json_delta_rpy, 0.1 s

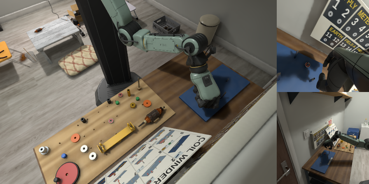R 639 361 72, 1 0 -100, 98 20 1, 13, tips 22 34 129, 23 79 130, 8 52 89, -13 48 79. Base. Camera 902 35 673, -54 9 -84, 23 97 -5

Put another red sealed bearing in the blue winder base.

{"arm": {"position": {"x": -1.6, "y": -23.5, "z": 0.2}, "rotation": {"roll": 0.0, "pitch": 0.1, "yaw": -0.2}}}
